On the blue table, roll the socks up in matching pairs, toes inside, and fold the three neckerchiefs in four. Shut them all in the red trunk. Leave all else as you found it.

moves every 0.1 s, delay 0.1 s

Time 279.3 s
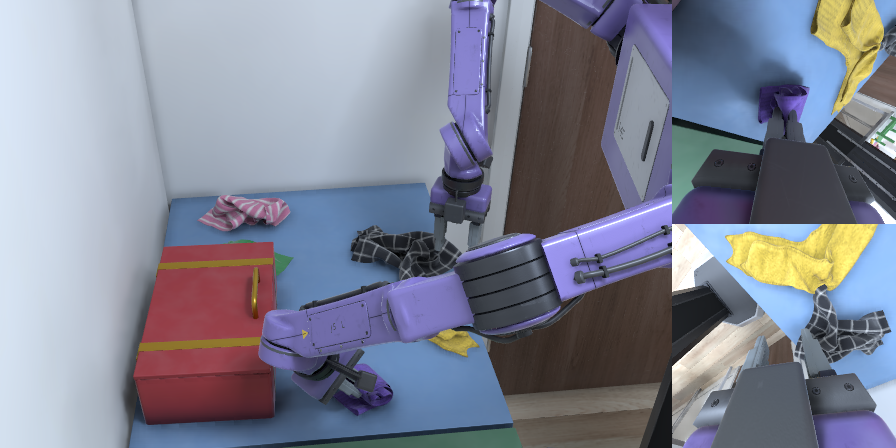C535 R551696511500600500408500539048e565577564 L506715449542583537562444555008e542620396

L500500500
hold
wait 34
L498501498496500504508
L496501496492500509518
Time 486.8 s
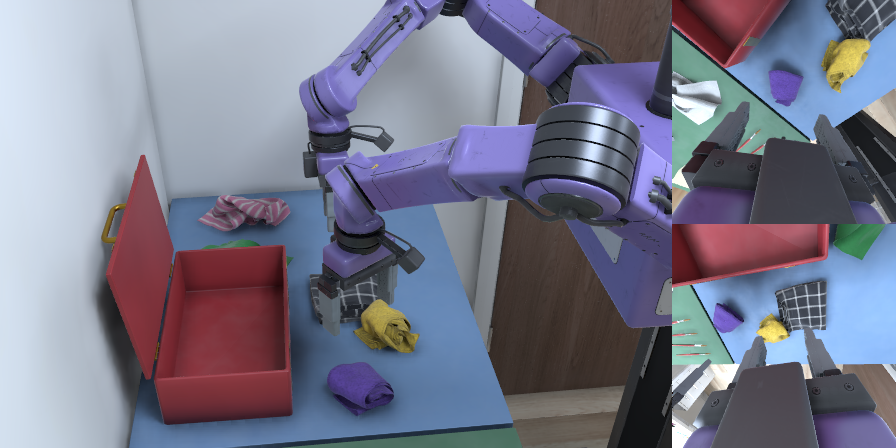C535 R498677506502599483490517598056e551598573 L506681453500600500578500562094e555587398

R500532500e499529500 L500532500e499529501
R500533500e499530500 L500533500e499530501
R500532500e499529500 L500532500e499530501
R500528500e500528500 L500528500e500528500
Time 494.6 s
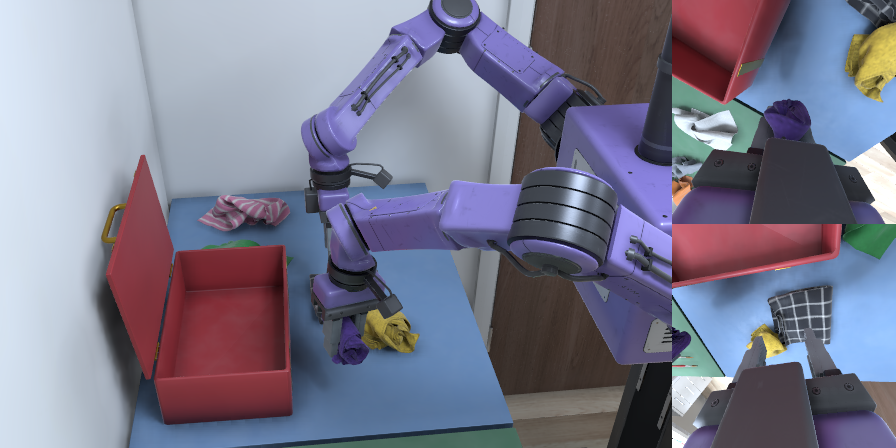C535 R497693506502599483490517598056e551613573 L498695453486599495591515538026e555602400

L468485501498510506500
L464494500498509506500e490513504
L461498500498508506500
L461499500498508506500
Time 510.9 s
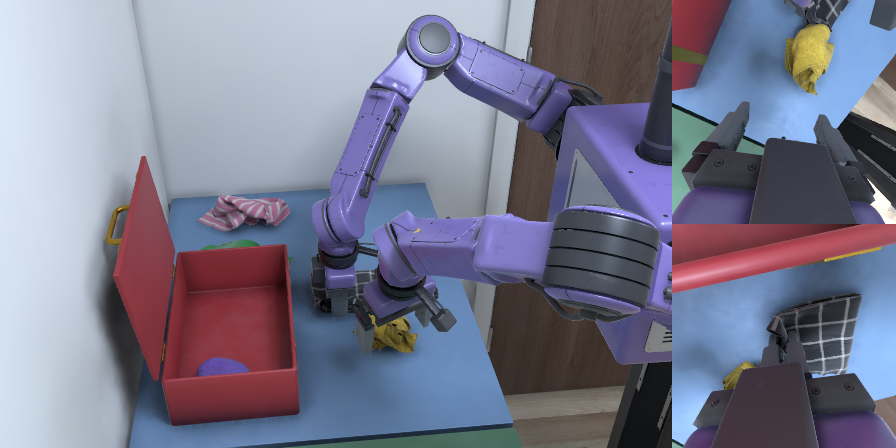C535 R499722503499599513491487599013e539617550 L520698461497597526589490545094e559604385

hold
hold
R500501500
R500501500500500500495
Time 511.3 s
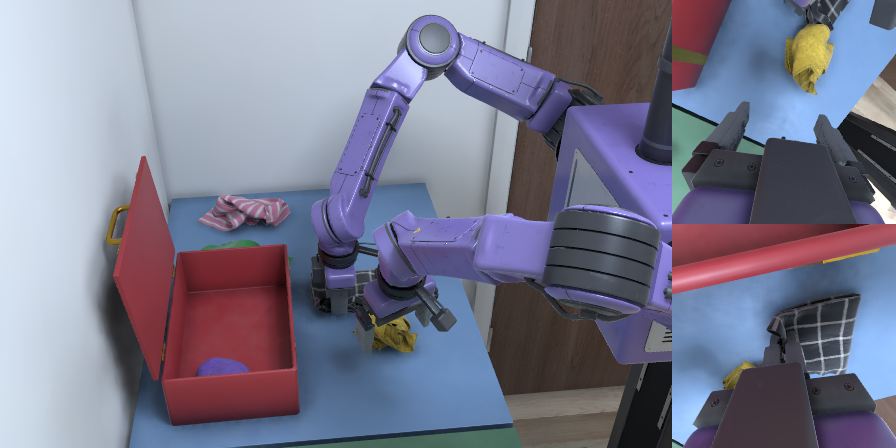C535 R499722503499599513491487599010e539617550 L520698461497597526589490545094e559604385

R500501500500500500495
hold
hold
hold
R500502500500500500490
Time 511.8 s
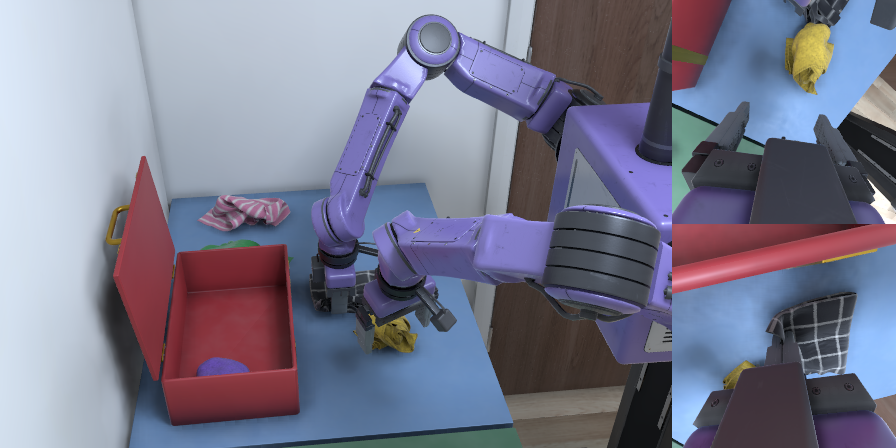C535 R499722503499599513491487599005e539616550 L520698461497597526589490545094e559604385

hold
hold
hold
hold
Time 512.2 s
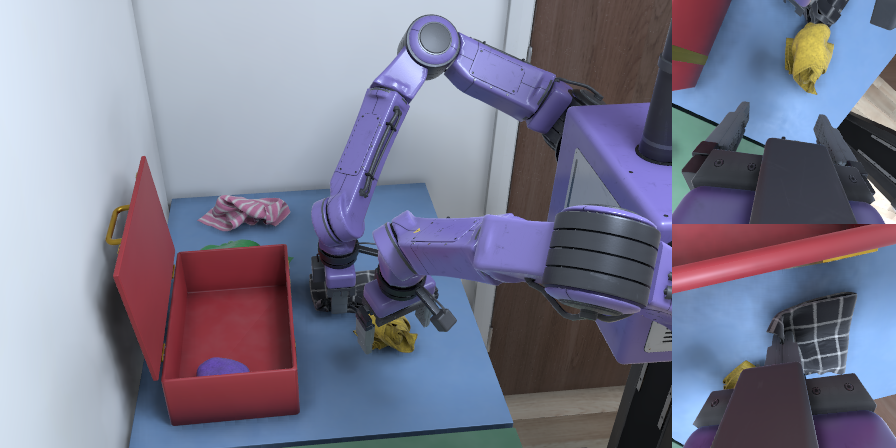C535 R499722503499599513490487599004e539616550 L520698461497597526589490545094e559604385

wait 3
R500502497496500499500
R500501494492500499511
R500501491489500499500
R500500490489500499526
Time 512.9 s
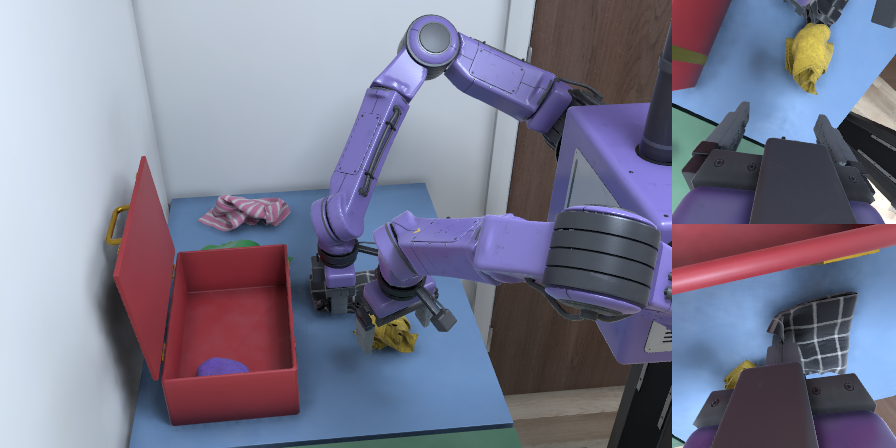C535 R499722502500600509490491599015e539617552 L520698461497597526589490545094e559604385

R501498491
R501496491498500500514
R501496492502500500500
R501495493504500500514
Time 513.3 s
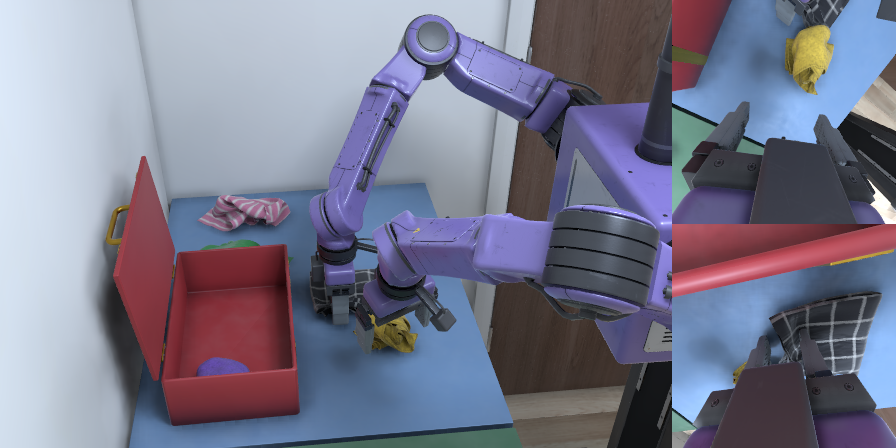C535 R499722499500600502490498600044e539618553 L520698461497597526589490545094e559604385

R500497496504500500500
R500499500504500501508
R499502502
R500504502
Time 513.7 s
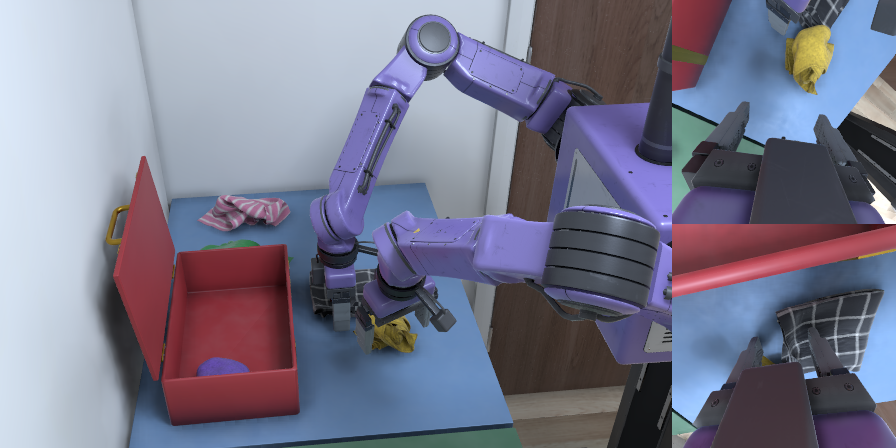C535 R499721498500600506490494599066e539617550 L520698461497597526589490545094e559604385

R500505501500500500500
R500506501
hold
hold
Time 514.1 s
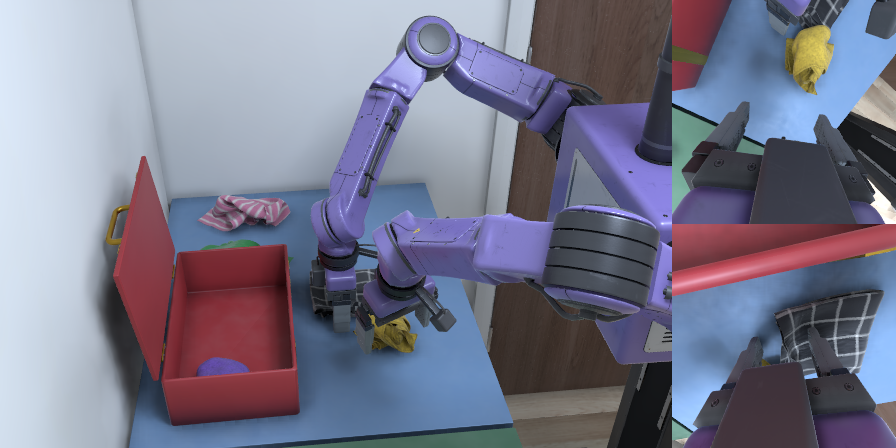C535 R499722498500600507490493599066e538617550 L520698461497597526589490545094e559604385

hold
hold
R500502501500500500491
R500501504501500500500
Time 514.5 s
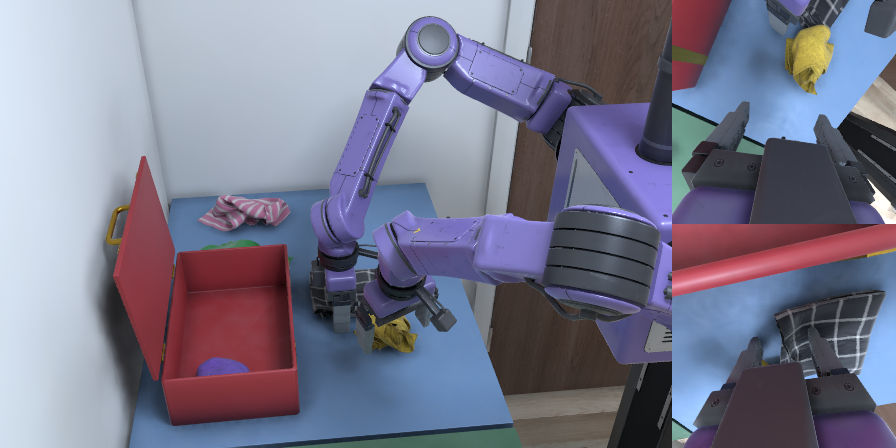C535 R499722498499600506490494599062e538617550 L520698461497597526589490545094e559604385

R499501506501500500486
R499501507
R499500507501500500492
R499500507502500500500
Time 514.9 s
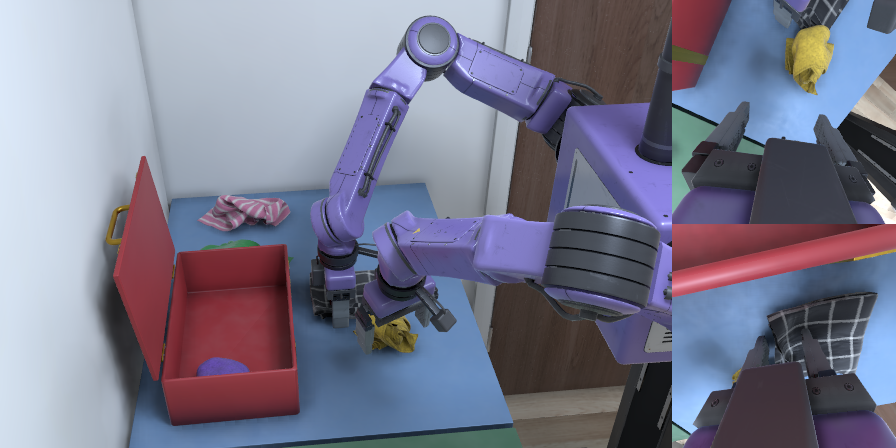C535 R499722500499600507490493599040e538617551 L520698461497597526589490545094e559604385

R500500507502500500490
R500501506502500500490
R500501506502500500494
R499501506
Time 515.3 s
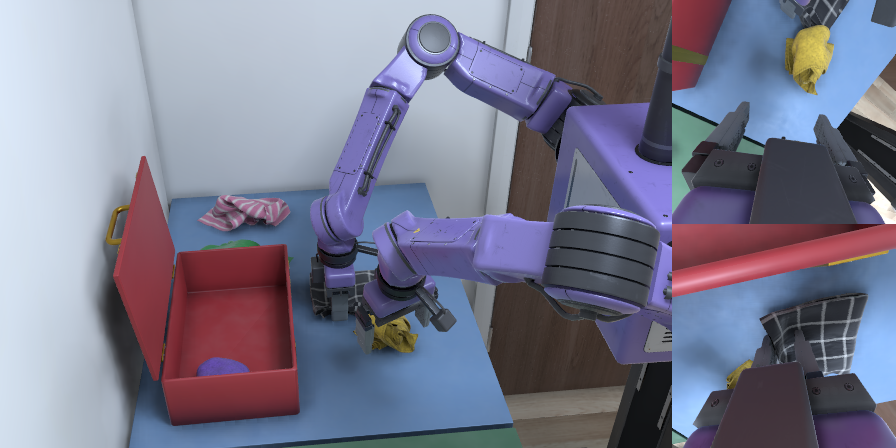C535 R498722502499600509490491599028e539617551 L520698461497597526589490545094e559604385

R499501506501500500490
R499501506501500500490
R500501506502500500495
R500501507
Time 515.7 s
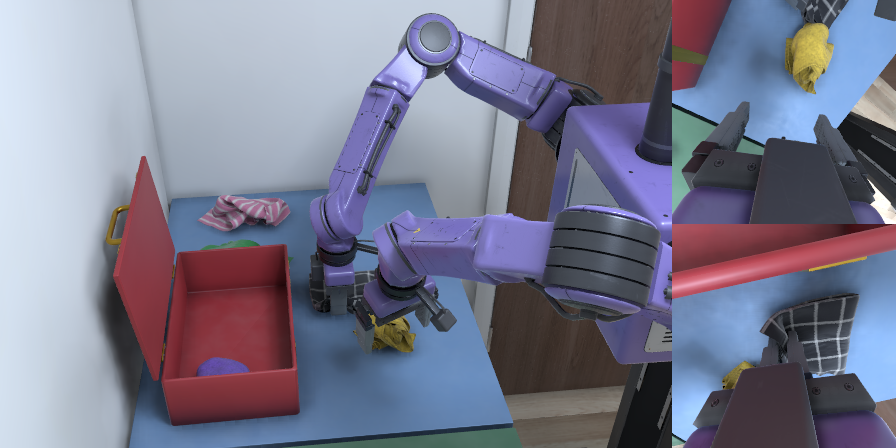C535 R498722504499599511490489599010e539616551 L520698461497597526589490545094e559604385

R500501506
hold
hold
hold
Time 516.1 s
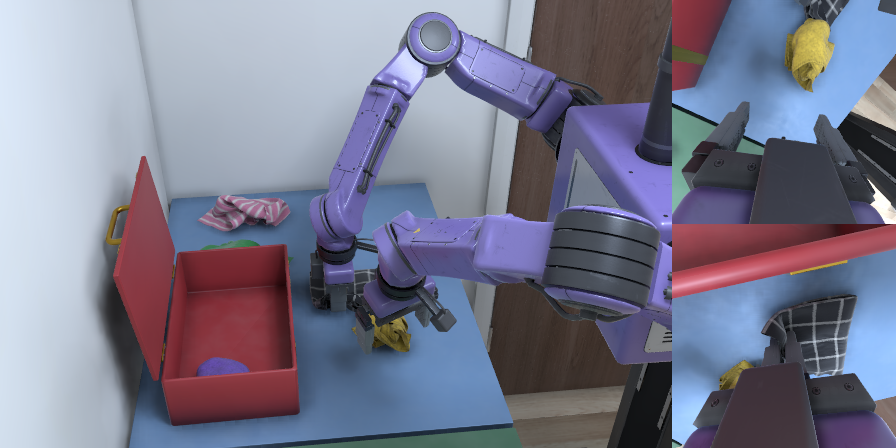C535 R498722505499599512490488599010e539616551 L520698461497597526589490545094e559604385

hold
hold
R500501500500500500495
R500501500500500500495
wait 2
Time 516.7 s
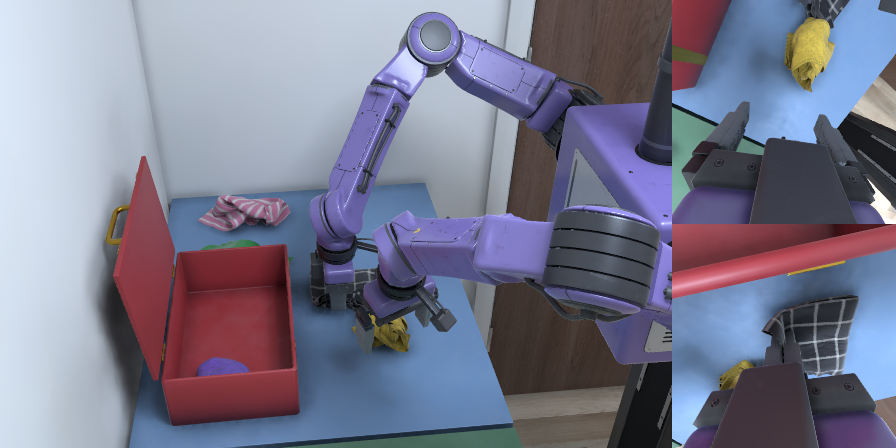C535 R498722505499599512490488599007e539616551 L520698461497597526589490545094e559604385

hold
hold
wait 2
R500500500493500500500
R500499500486500499500
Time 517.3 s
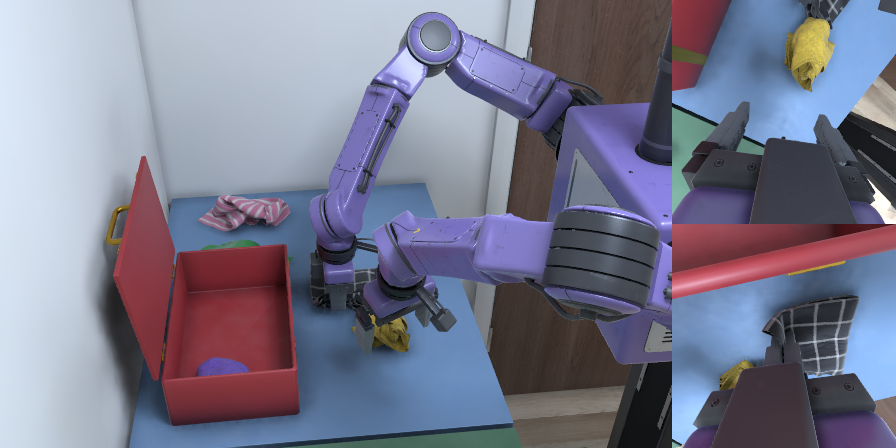C535 R498722505499599512490488599007e539616551 L520698461497597526589490545094e559604385

R500497500480500499500
R501497500478499498500 L500500502
R501497500481500498500 L499502509499501500500
R500498500485500499500 L499505517498502500500
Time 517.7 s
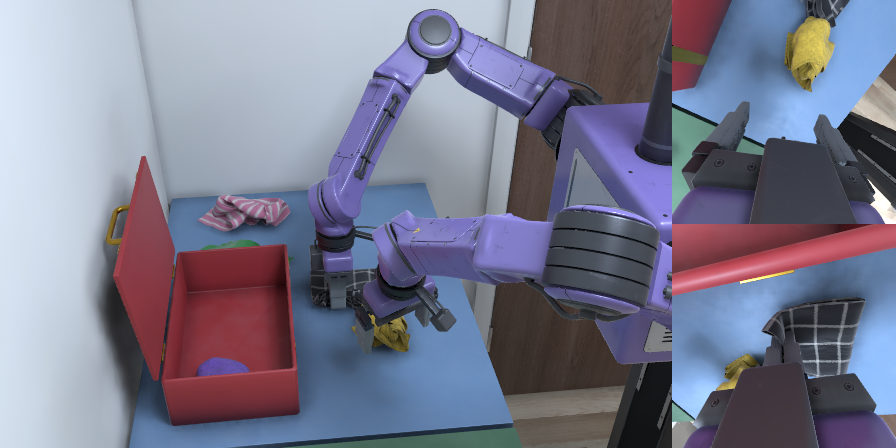C535 R498722505501600492490508599007e542618561 L520698462497597526589490545094e559604385

R500499500488500499500e508515526 L498507523496503500500
R500500500489500499500 L498508526496504500500
R500500500489500499500 L497508527496504501500
R500499500489500499500 L498508528496504501500
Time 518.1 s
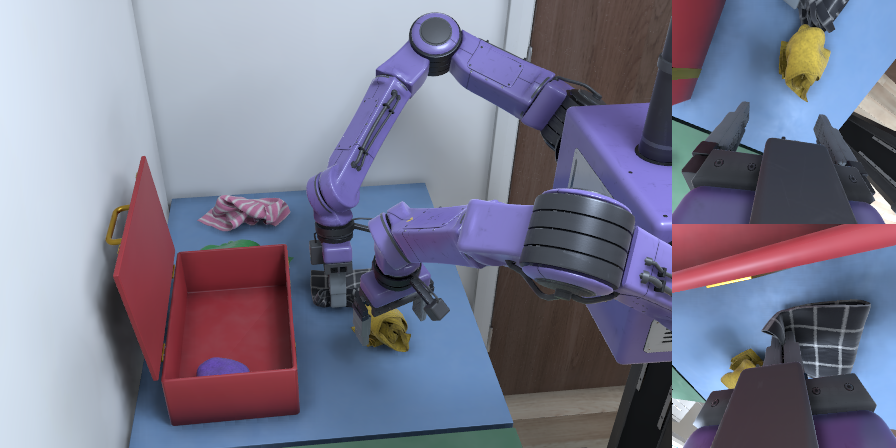C535 R498721505502597476490524597007e545624572 L519701469498598521590492542094e555604394

R500499500489500499500 L498508528496504501500
R500499500490500499500 L498509527496504501500
L497511525497503501500
L498514522497502500500
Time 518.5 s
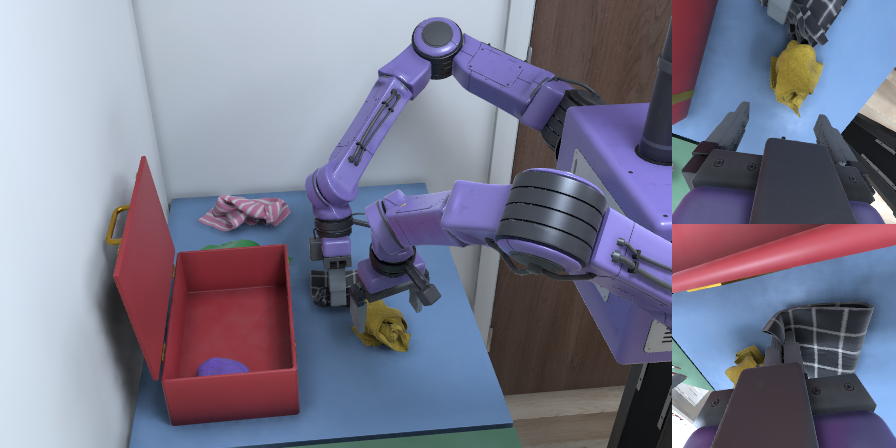C535 R498721505503594466491534594007e547628577 L518704478498599517592495538094e552606405

L498516520497502500500
R500500499499500500500 L498516517e491513522
L499512513498501500500e493510515
hold
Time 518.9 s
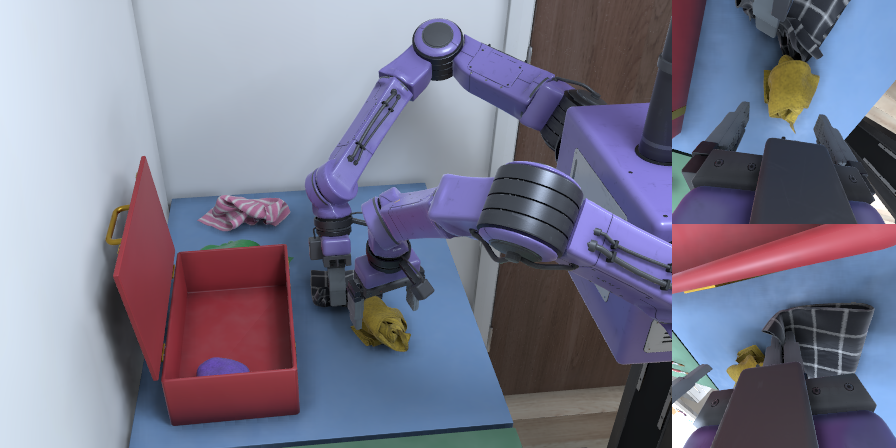C535 R498721505503594465491535593007e547628578 L518709484499599514593496537094e549609412

hold
hold
hold
L500510501
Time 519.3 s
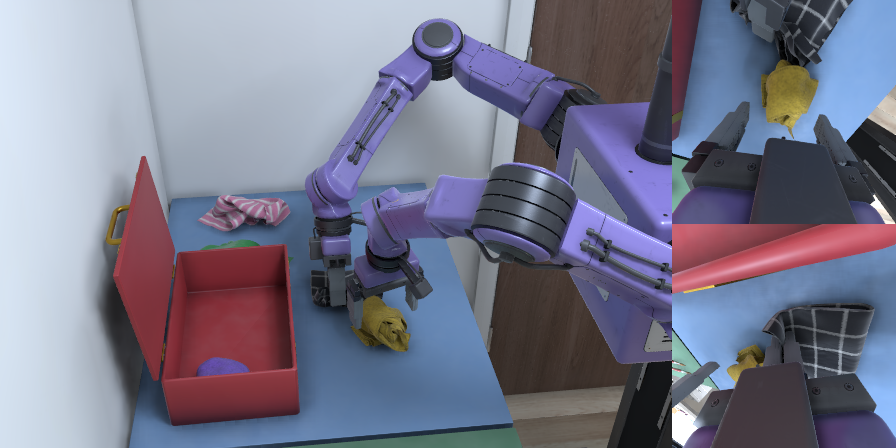C535 R498721505503593465491536593007e547628578 L518709485499599514593496537094e549610413

L500520502
L500529503
L500530504
L500522503
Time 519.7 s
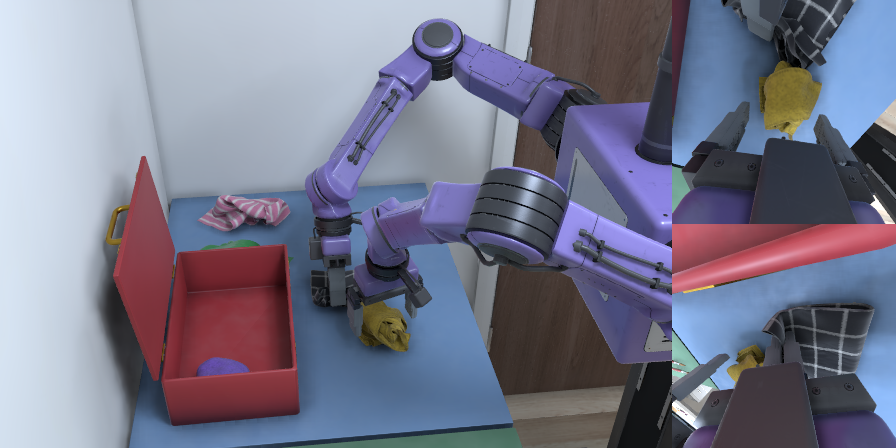C535 R498721505503593465491536593007e547628578 L518715485499599514593496537094e548612415

hold
hold
hold
hold
L500501500
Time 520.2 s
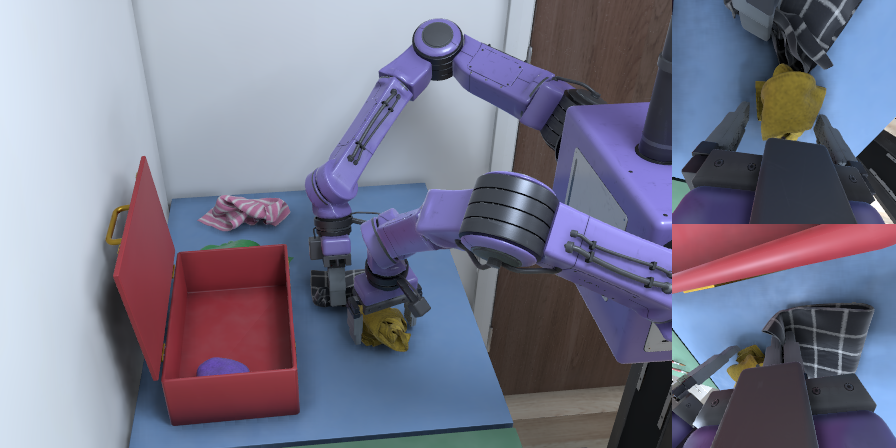C535 R498721505503593465491536593007e547628578 L518719486499599514593496537094e546615417

L500503500
L500504500
L500505500
L500505500
L500506500
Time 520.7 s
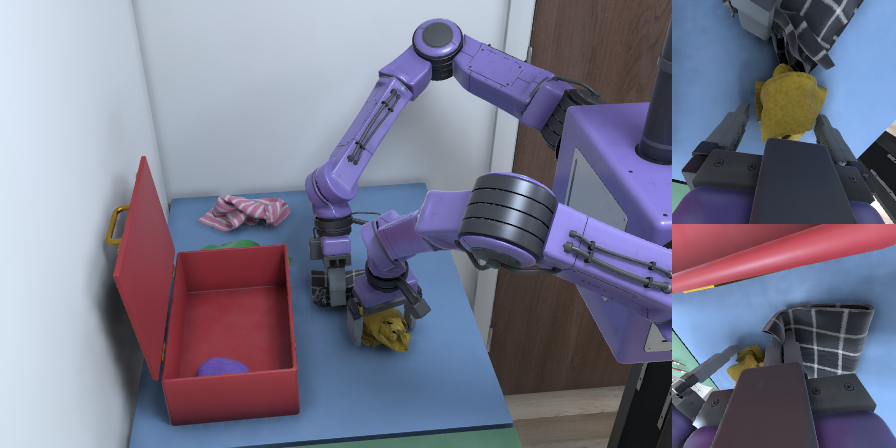C535 R498721505503593465491536593007e547628578 L518721486499599514593496537094e546615418

hold
hold
L500501500
hold
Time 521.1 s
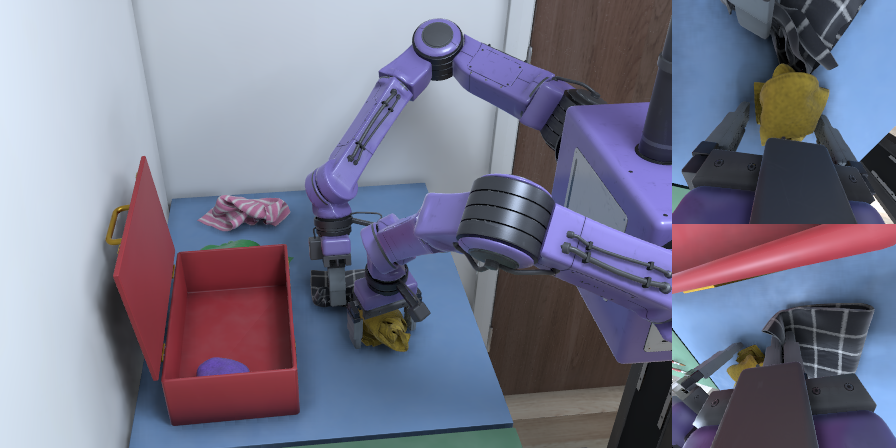C535 R498721505503593465491536593007e547628578 L518722486498599514593496537094e546616418

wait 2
L500501500500500500483
L499501500500500500465
hold
L499500500500500500490
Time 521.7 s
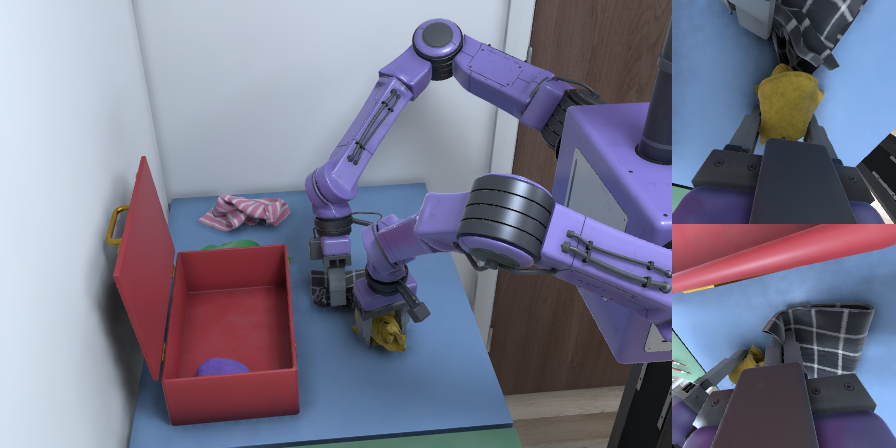C535 R498721505503593465491536593007e547628578 L517722486498599513593497537059e546616418

L499500500500500500490
L498500500500500500490
L498500500501500500490
L498500500501500500490
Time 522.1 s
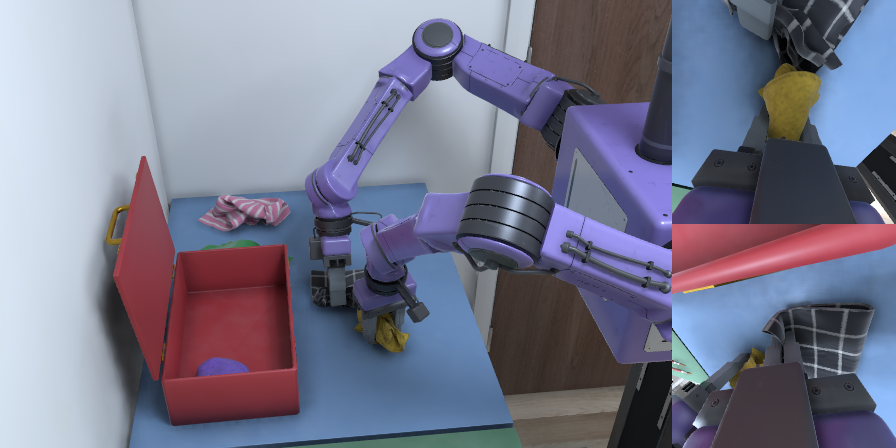C535 R498721505503593465491536593007e547628578 L517722486498599513593496537040e546616418

L499500500500500500490
L499500500500500500490
hold
L500500500
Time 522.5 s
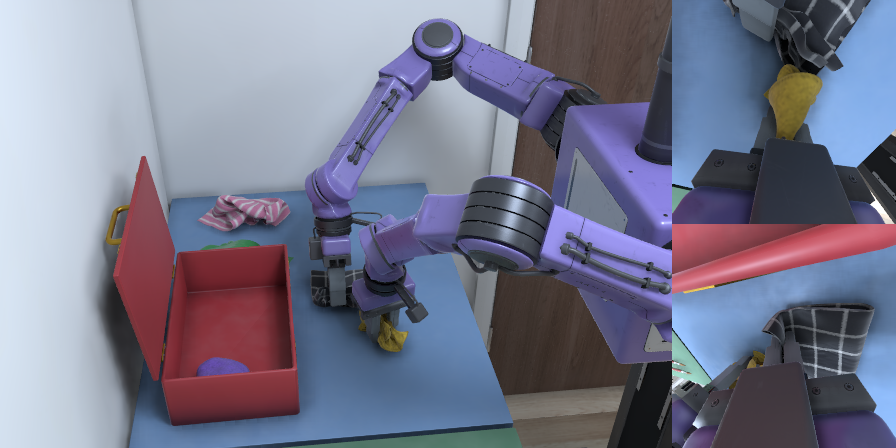C535 R498721505503593465491536593007e547628578 L517722486498599514593496537022e546616418

hold
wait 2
L500500500500500500503
hold
L500500500500500500497
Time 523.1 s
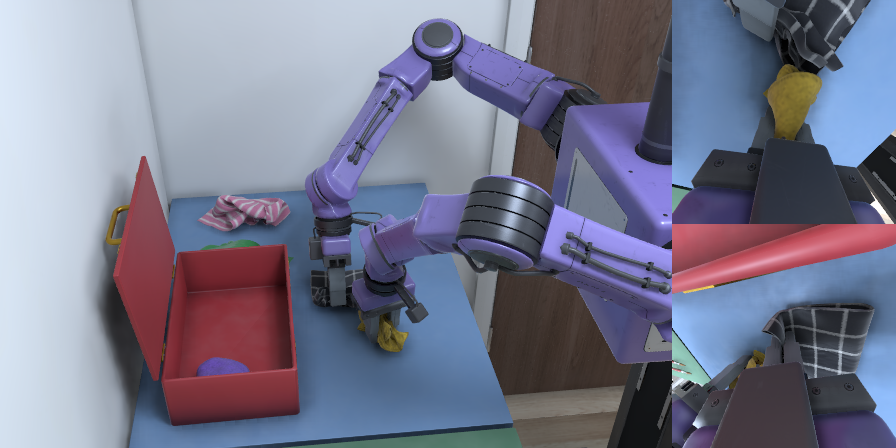C535 R498721505503593465491536593007e547628578 L517722486498599514593496537026e546616418

hold
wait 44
R500492501501500501500 L500491501500501501497
R500483502 L499482502500502501496
R500475503502500502500 L499474503500502502500e506488495
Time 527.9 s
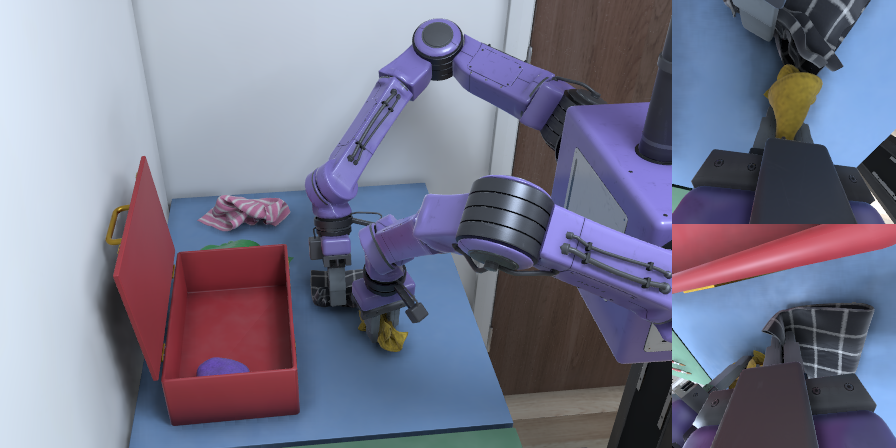C535 R498720505503594465491535593007e548627578 L517721486498599514593497537022e546615418

R501471503502500502500 L499471503499502502497e506488494
R500471503502500502500 L499470503499502502500e507486495
R499470503502500502500 L499469504499502502500e508485496
R499467504502500503500 L498466505500503503500
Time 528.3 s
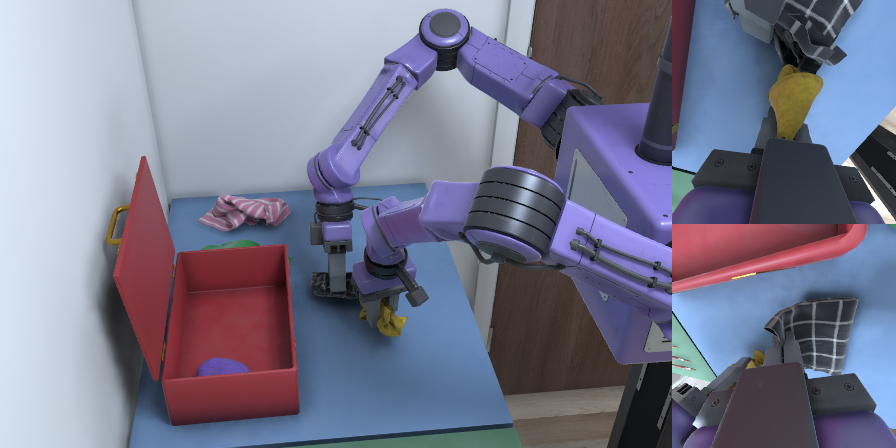C535 R498711506501594467490533594007e551622579 L516712487496599513594499535021e548611416

R499463505501500504500e514487508 L498463506500503504500
R500460506501500504500e516487510 L497460506500504505500
R500459506501500504500e516487509 L497458506499504505500
R500458506502500504500e516486507 L497458506499504505500
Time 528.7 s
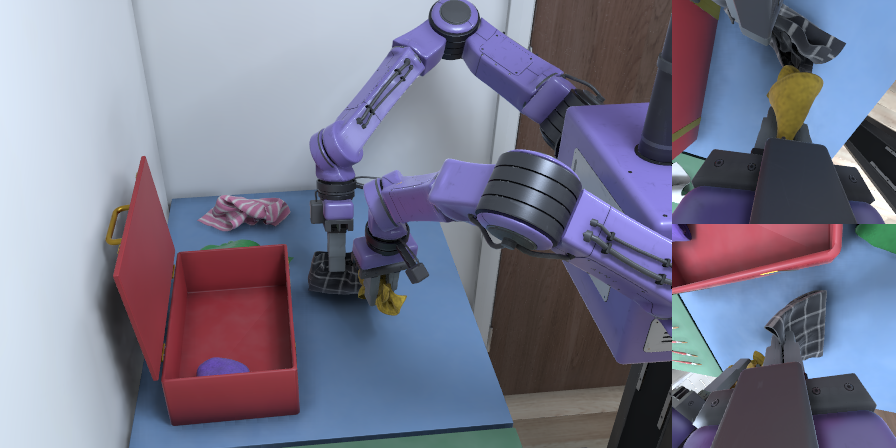C535 R498699508497595468489531594007e556618582 L515700489492599513595503531021e552605415

R500461506502500504500 L497460506499504504500
R500471504 L498471504
R500484503
hold
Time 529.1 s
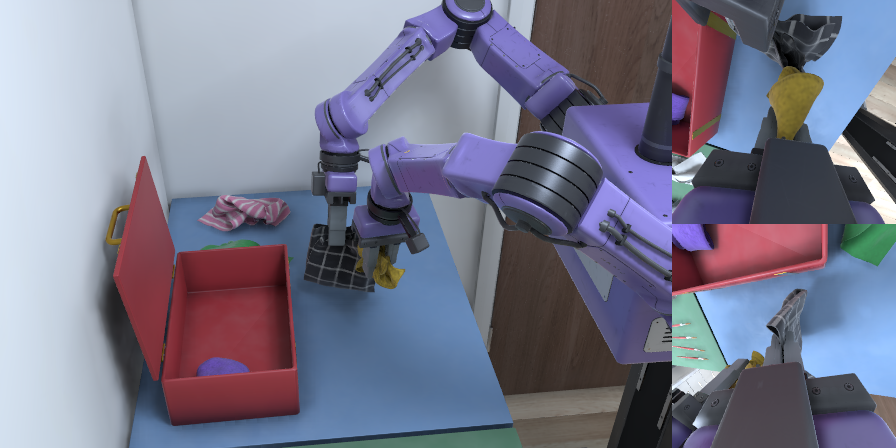C535 R498689510493595470488529595007e559615584 L515689491489599513596507528021e555601415

hold
hold
hold
hold
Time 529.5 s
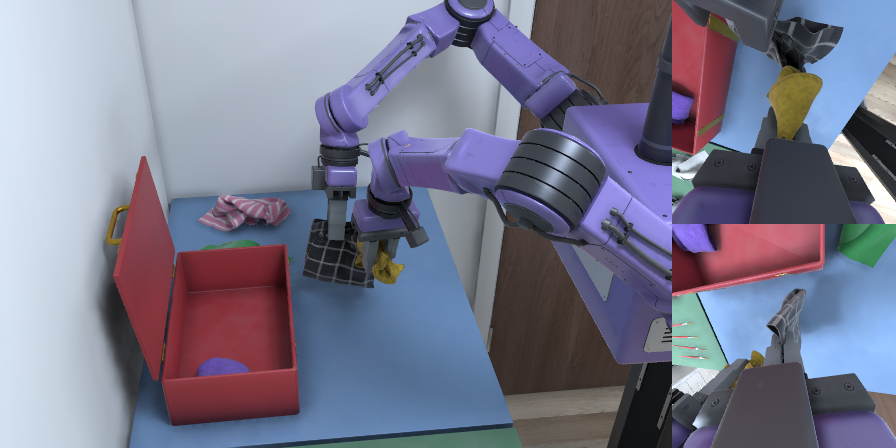C535 R498687510493595470487529595007e560614584 L514688491489599513596507527021e555601414

hold
hold
hold
hold
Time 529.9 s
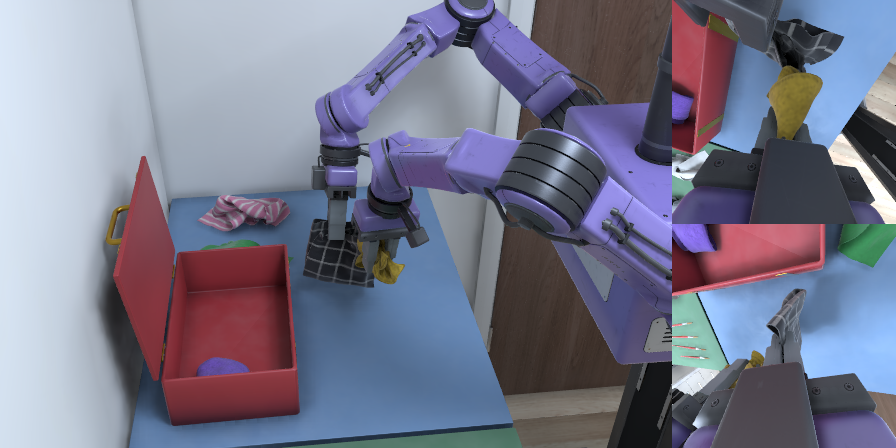C535 R498687510493595470487529595007e560614584 L515688491489599513596507527021e555601414

hold
hold
hold
hold
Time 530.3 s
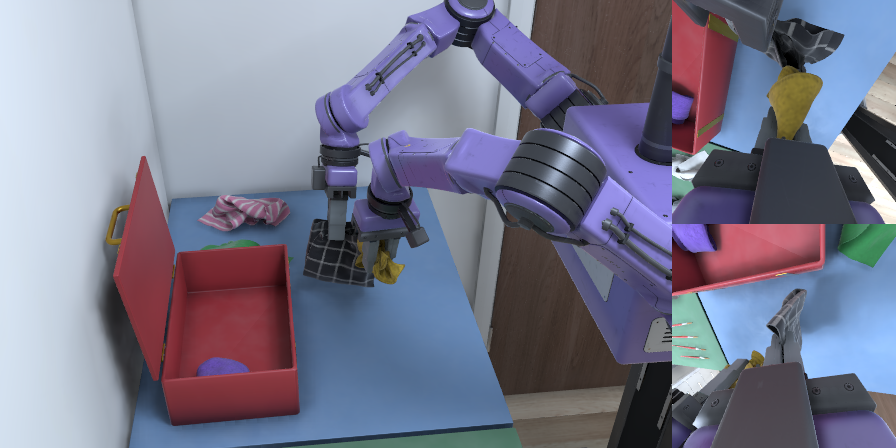C535 R498687510493595470487529595007e560614584 L515688491489599513596507527021e555601415

hold
hold
hold
hold
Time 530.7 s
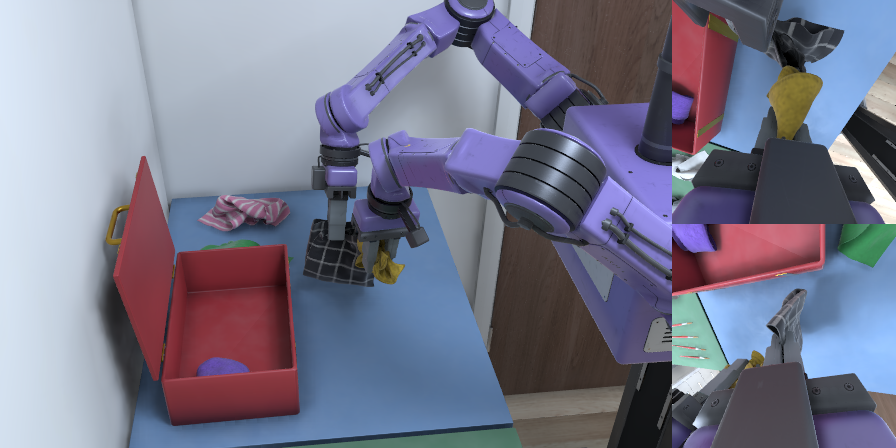C535 R498687510493595470487529595007e560614584 L515688491489599513596507527021e555601415

hold
hold
hold
hold
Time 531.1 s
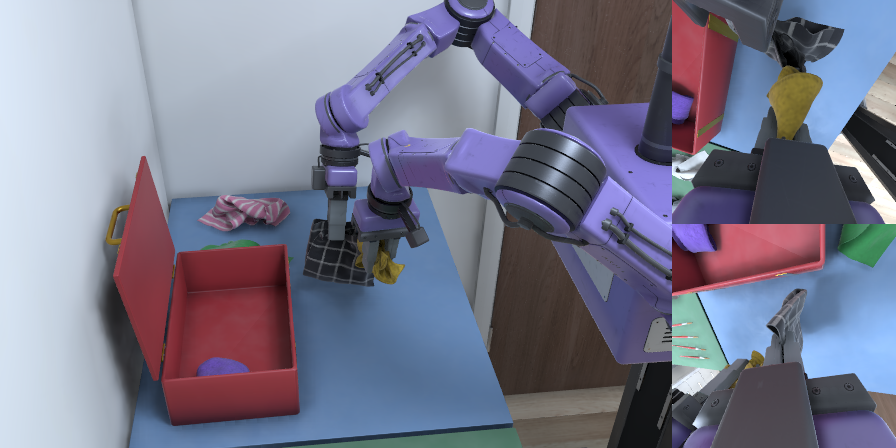C535 R498687510493595470487529595007e560614584 L515688491489599513596507527021e555601415

hold
R500497500 L499497500500501501500
R498487501501500501500 L497487501501501502500
R495474501502500501500 L495474501502502504500
R494464502503500501500 L494464502503502504500
R493459502503500501500e505486494 L493459501503503505500
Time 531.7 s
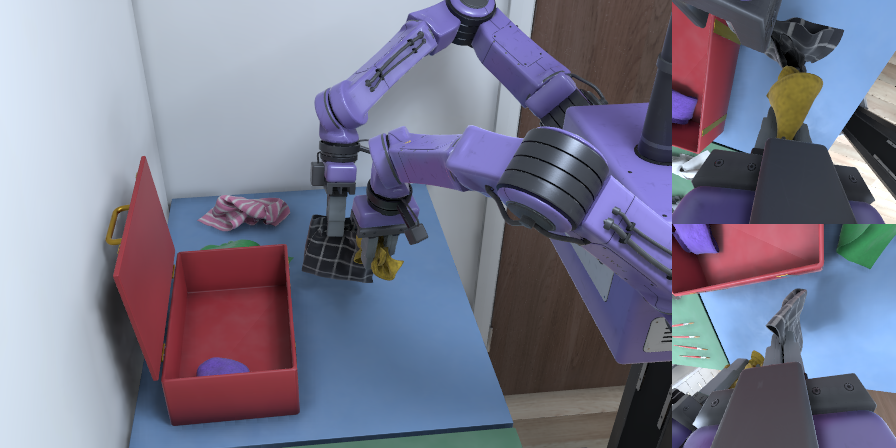C535 R497683511492595471487528595007e561612583 L514684491487598514596509526021e557599413

R493458502503500501500e505487494 L492458501503503505500
R491460503503501502500e503488493 L490460502503503505500
R483470502 L482470501503502505500
R473482501502500502500 L473482501502503506500e495505497
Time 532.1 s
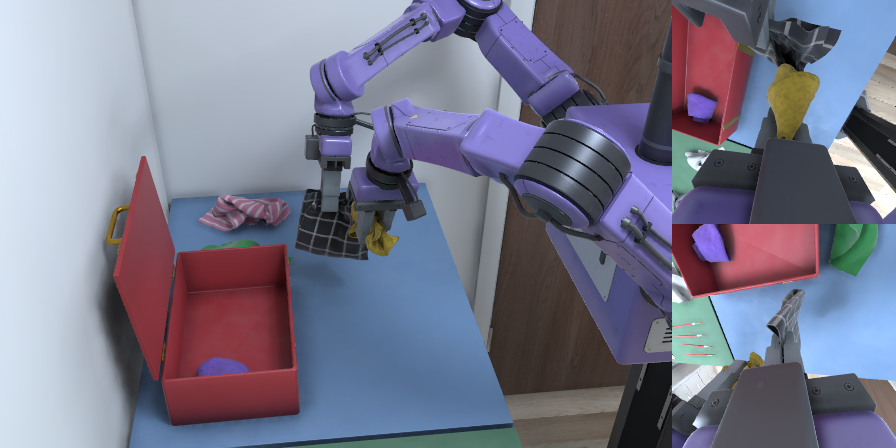C535 R494670511491596474487524596007e562608580 L511671492482597518596514524021e559596410

R465491500 L465491500501503506500
R461496500502500502500 L461496500501503506500
R460497500 L460497500500502506500
R461497500502501502500 L461497500500502507500
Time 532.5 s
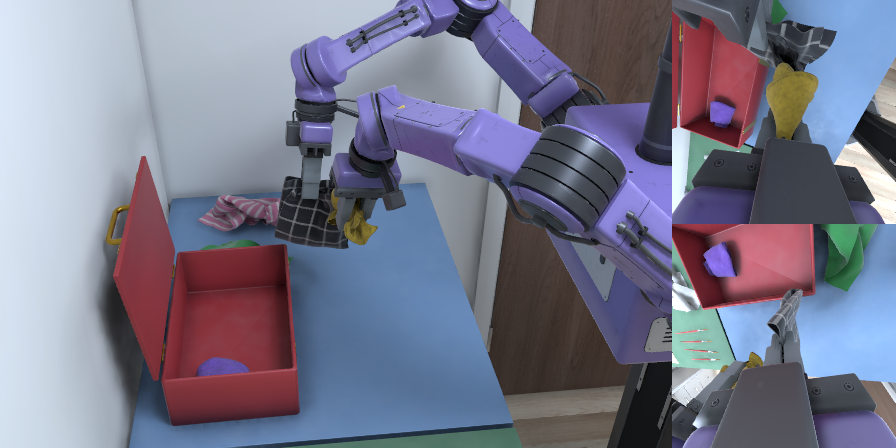C535 R484666511489597476487522597007e556607574 L500667492477595520596519521021e556599411

R461496500501500502500 L462496500500502507500
R461497500501500503500e479508477 L461497499501503507500
R460499500501500503500e479511477 L459499499501503505500
R459502499501501503500e478513476 L458501499500503504500
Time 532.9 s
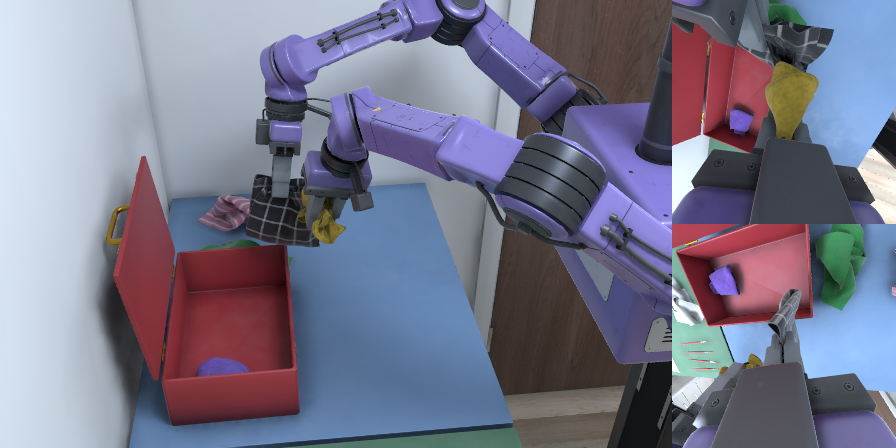C535 R471665512488597478487521597007e549609566 L488666492471593521595526518020e553604414

R458503499501501504500 L457503499500503504500
R458504499501500504500 L458504499500503504500
R458504499501500504500 L457504499500503504500
R460505499501500504500 L459506499500503503500
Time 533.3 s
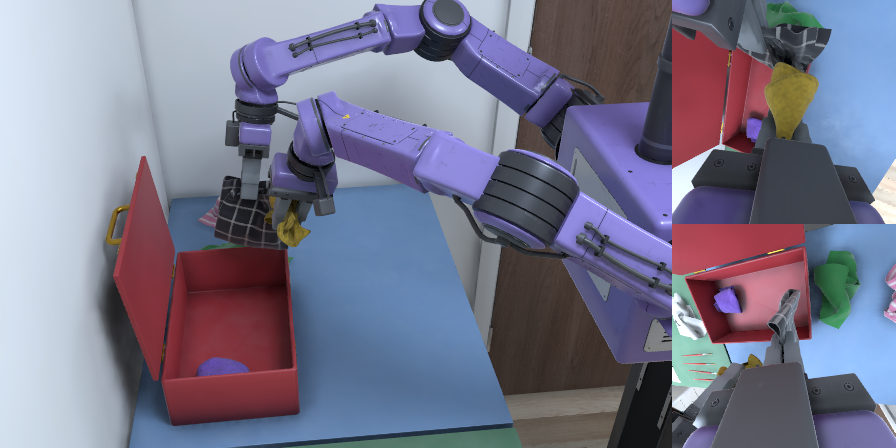C535 R458666511484596479487519597007e542614557 L474667492468592522594529515020e548611419

R470512499 L469513499e488529514
R481521499 L481521499e491522508
R491527500 L492527499500501499500e493518502
R495529500 L496529500e495515501
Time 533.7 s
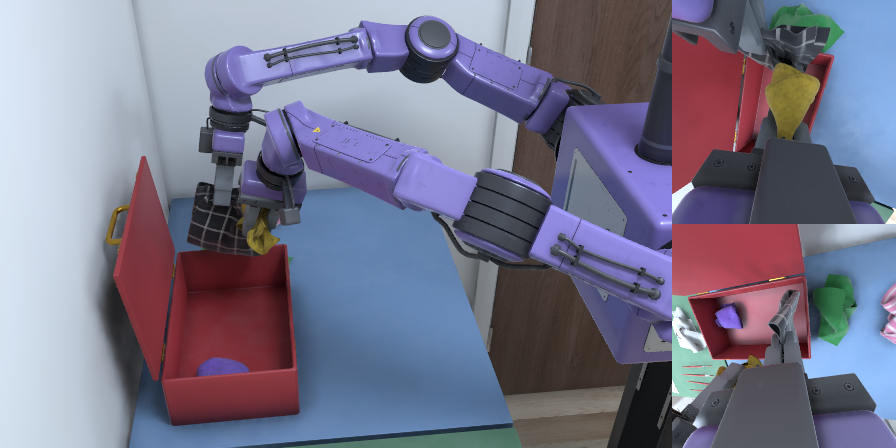C535 R448671511482596479486518597007e537619551 L465672491467592522594531513020e545619423

R497530500 L498530500501500498500
R497531500 L497531500
R497532500 L497532499500500498500
R498531499 L498531499500500498500
